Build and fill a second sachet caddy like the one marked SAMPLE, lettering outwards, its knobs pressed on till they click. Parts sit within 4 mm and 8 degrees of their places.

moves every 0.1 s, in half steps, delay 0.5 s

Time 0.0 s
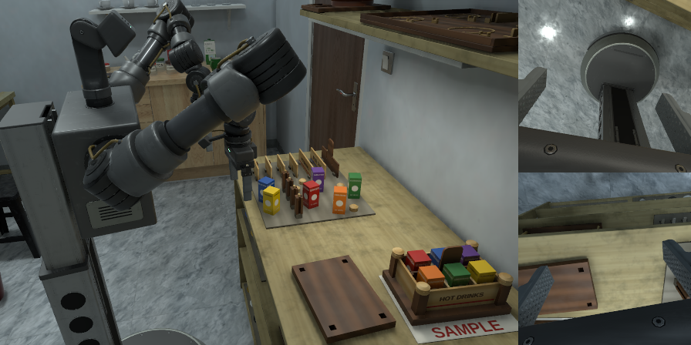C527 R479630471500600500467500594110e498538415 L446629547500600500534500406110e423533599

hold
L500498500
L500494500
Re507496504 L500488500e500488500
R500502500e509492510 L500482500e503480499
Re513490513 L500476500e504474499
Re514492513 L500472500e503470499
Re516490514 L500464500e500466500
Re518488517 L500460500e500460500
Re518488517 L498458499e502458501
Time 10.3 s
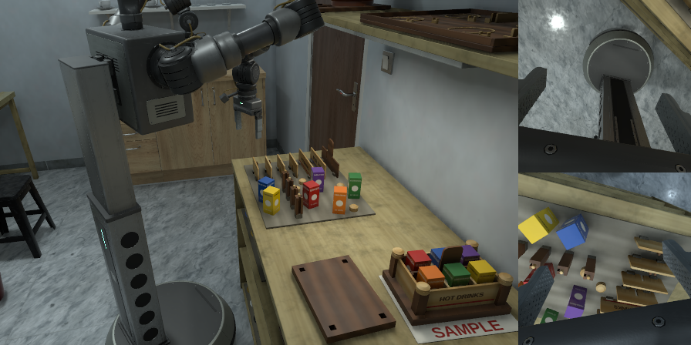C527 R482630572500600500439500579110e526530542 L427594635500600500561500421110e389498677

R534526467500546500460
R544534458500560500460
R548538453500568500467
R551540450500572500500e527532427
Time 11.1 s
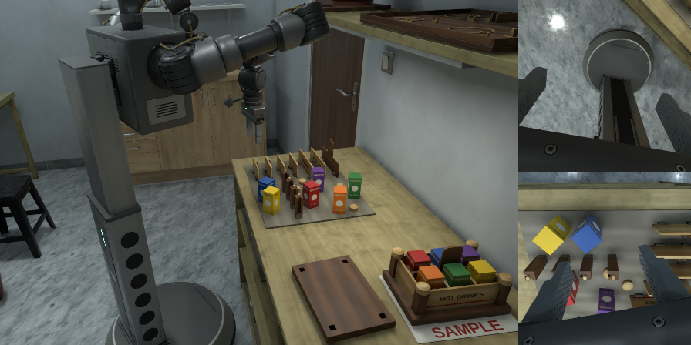C527 R489635566500600500465500594059e530535534 L427594635500600500561500421110e389498677

R553540450500570500500
R552538452501570498500
R550538452501572498500e500546420
R550540452500572500500
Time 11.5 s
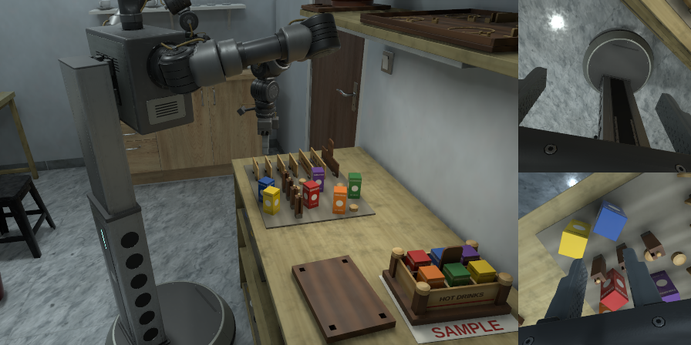C527 R499642557499600500513500599037e535542519 L428594635500600500561500421110e389497677

R551540450500570500500
R550538452500568500500
R545538454500566500500
R536542464500554500500
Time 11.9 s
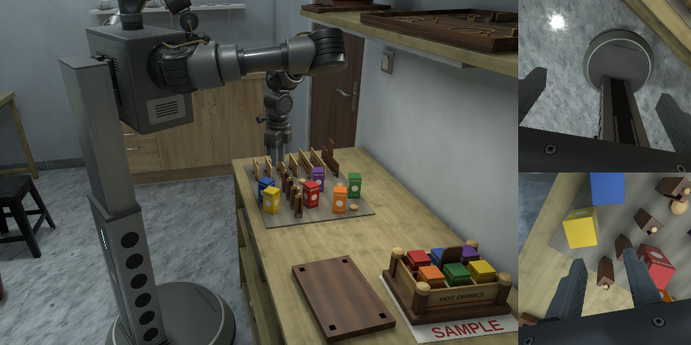C527 R509650547499600500558500582037e537549503 L428594635500600500561500421110e389498677

R526544473499538497500
R515538488501520498500
R506528496
R502514501500502500500
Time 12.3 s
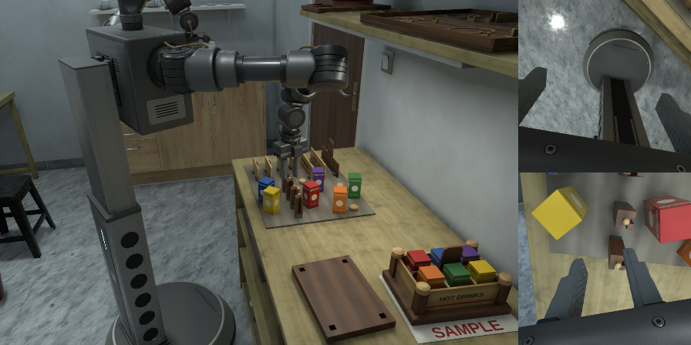C527 R519658538500600500589500546037e536557489 L428594635500600500561500421110e389498677

hold
hold
hold
R501514498
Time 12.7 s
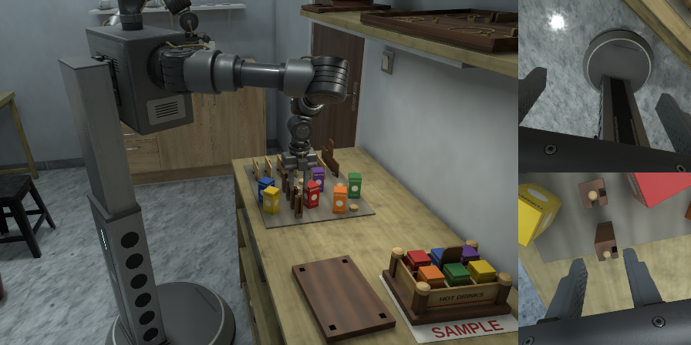C527 R525666532500600500598500519037e535562483 L428594634500600500561500421110e389498677

R499530497
R499546497
R500548500e497538503
R500542500e496536499
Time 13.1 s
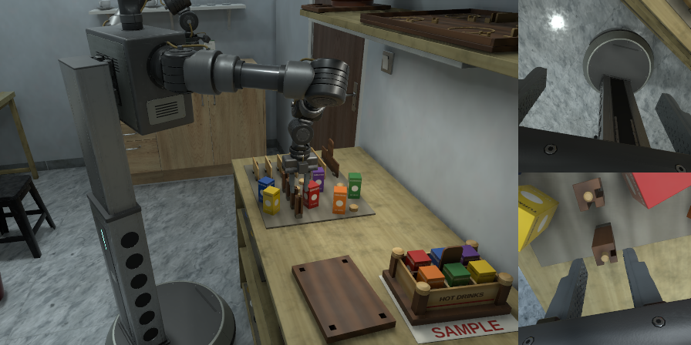C527 R525668532500600500598500518037e535563483 L427594635500600500561500421110e389498677

R500530500500500500463e497526497
Re499510502
R500504500
hold
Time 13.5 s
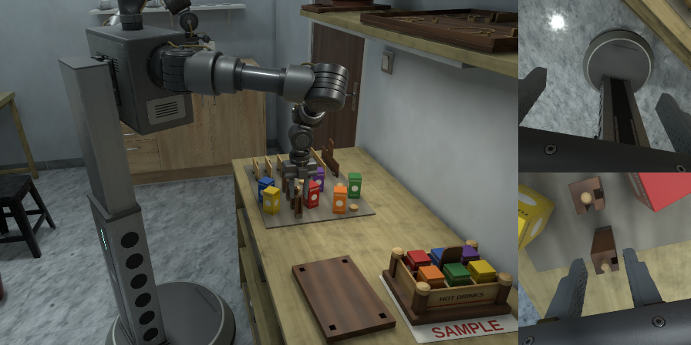C527 R525674532500600500598500518037e535566484 L427594635500600500561500421110e389498677

hold
hold
R498498499
R500488500
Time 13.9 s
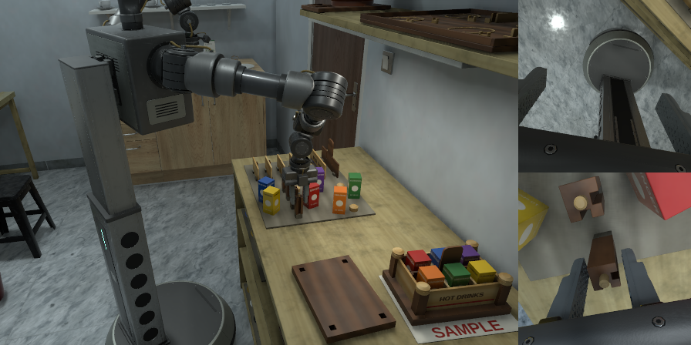C527 R525679532500600500598500518027e535572485 L428594635500600500561500421110e389498677

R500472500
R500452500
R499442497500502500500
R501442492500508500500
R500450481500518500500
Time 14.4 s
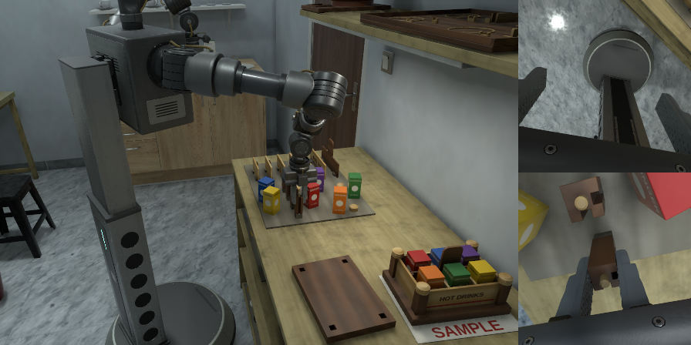C527 R525679532500600500598500518023e535571485 L428594635500600500561500421110e389497677

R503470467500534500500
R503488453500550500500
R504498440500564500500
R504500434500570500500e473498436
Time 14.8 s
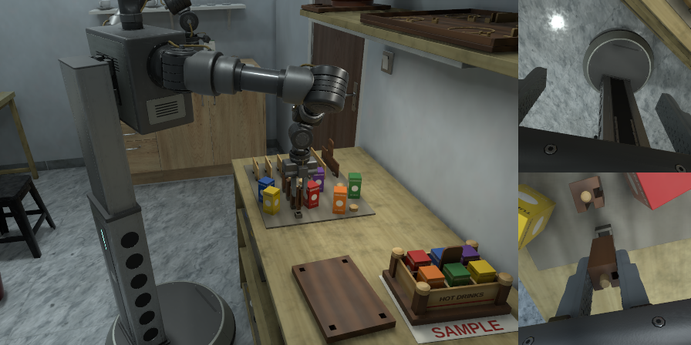C527 R525670532500600500599500517024e535567482 L427594635500600500561500421110e389497677

R502500431500574500500e471492435
R504502432500574500500
R502502431500574500500
R504502432500574500500
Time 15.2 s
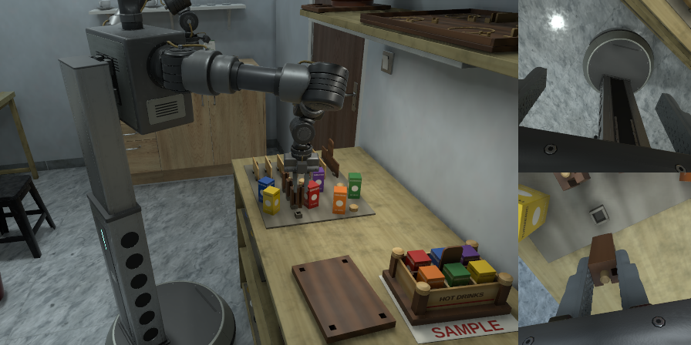C527 R526665525500600500600500491023e533563474 L427594635500600500561500421110e389497677

R503502429500574500500
R505502430500574500500
R505500430500574500500
R504500432500574500500
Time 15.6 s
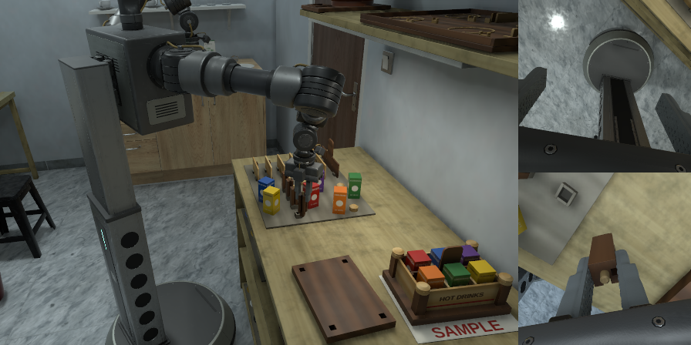C527 R527665511500600500584500445023e527563461 L427594635500600500561500421110e389498677

R502500431499574502500
R503502429499576502500
R505502430500574500500
R504502432498574499500
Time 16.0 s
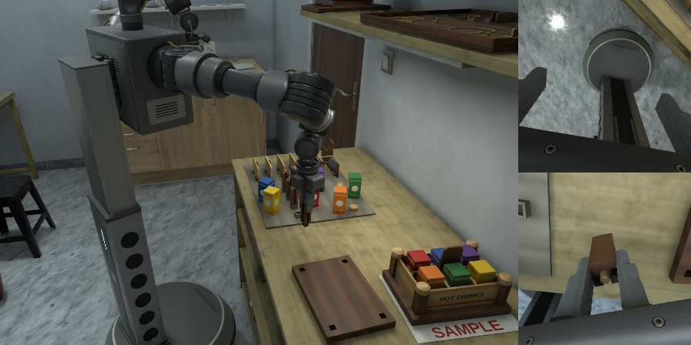C527 R528665498500600501547500412023e519563449 L428594635500600500561500421110e389498677

R503500429498574499500
R502500431500574500500
R503500429500574500500
R504500432500574500500e457498471
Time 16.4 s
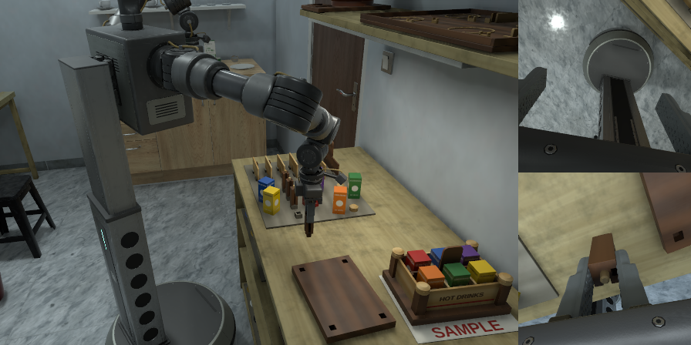C527 R528666484500600501498501400023e510562438 L427594635500600500561500421110e389498677

R504502432500574500500e458502473
R504502432500574500500e458502473
R504502432500574500500e462500476
R503500429498574499500e463500479
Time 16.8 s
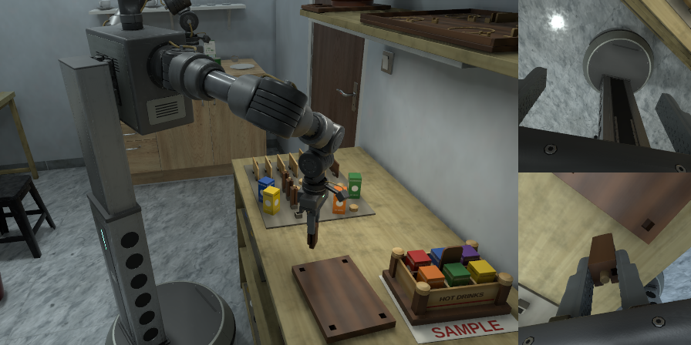C527 R529666471500600500450500413023e502562430 L428594635500600500561500421110e389498677

R502500431498574499500e468504483
R502500431500574500500
R504502432500574500500
R505502430500574500500
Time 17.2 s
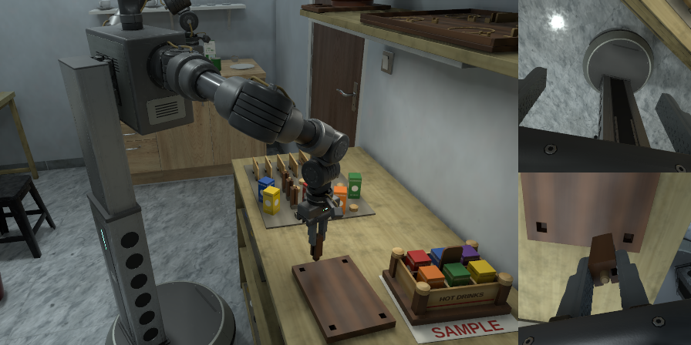C527 R530666457500600501414500448023e494561425 L428594635500600500561500421110e389498677

R505502430500574500500
R502500431500574500500e480508491
R502500431500574500500e482514492
R504500432500574500500
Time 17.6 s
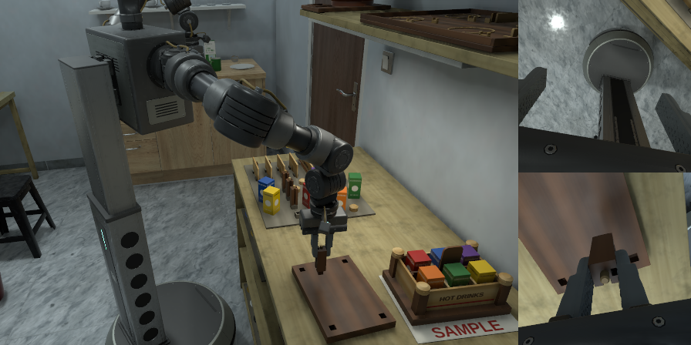C527 R531666444500600501400500496023e487562421 L428594635500600500561500421110e389497677

R505502430500574500500
R504500432497574501500
R504502434497570501500
R504504440500566500500e504516501
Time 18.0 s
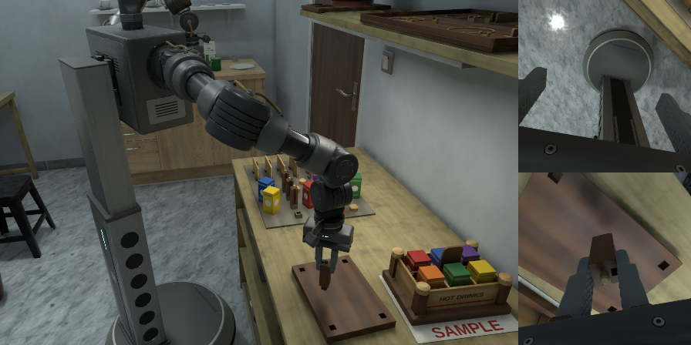C527 R532667430500600501411500545023e483562419 L428594635500600500561500421110e389497677

R502512450500552500500
R502522465500538500500
R502526482498520499500
R501524492498510499500
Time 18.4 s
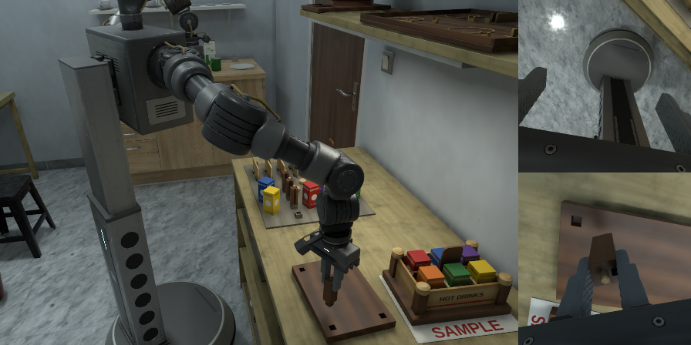C527 R533667417500600500443500582023e482564418 L427594634500600500561500421110e389498677

R500514500
R500506500
hold
hold
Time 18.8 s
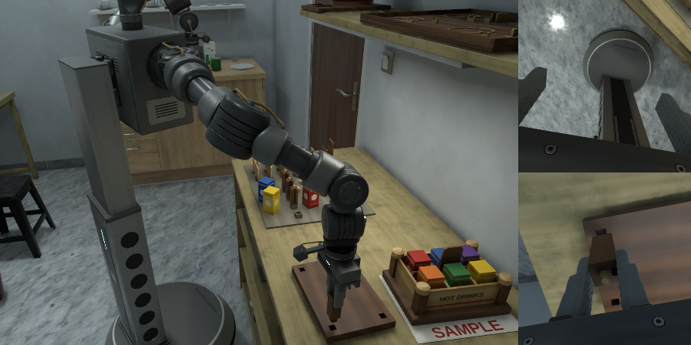C527 R534670408500600500473499596023e483567419 L427594634500600500561500421110e389498677

hold
hold
R499502502
R497508501
R499514502
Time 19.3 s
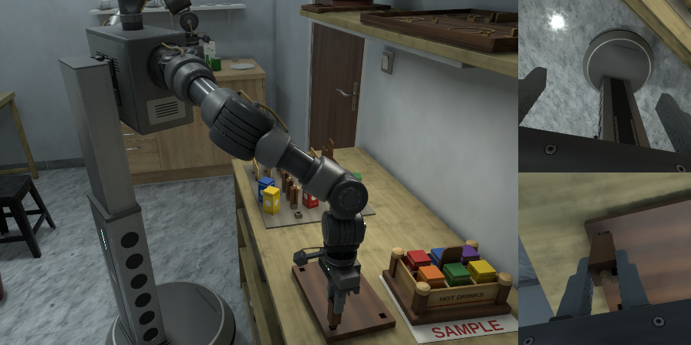C527 R534673407500600500475500597023e485568420 L427594635500600500561500421110e389498677

R500518500
R500518500
R503518499e516494510
R500516500e522486510
R500512500e518488508
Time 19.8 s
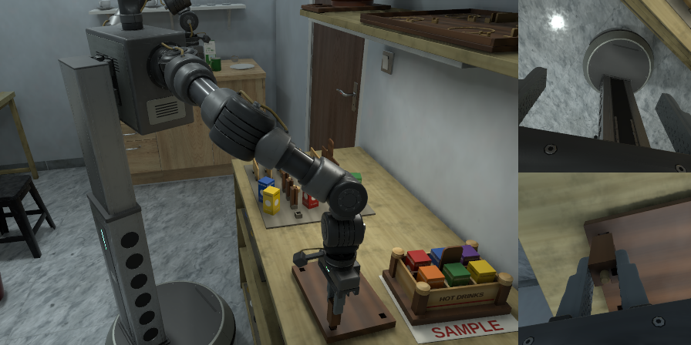C527 R534674408500600500475500597023e485568420 L427594635500600500561500421110e389498677

Re507492504
hold
R500502500
R500502500502500501500
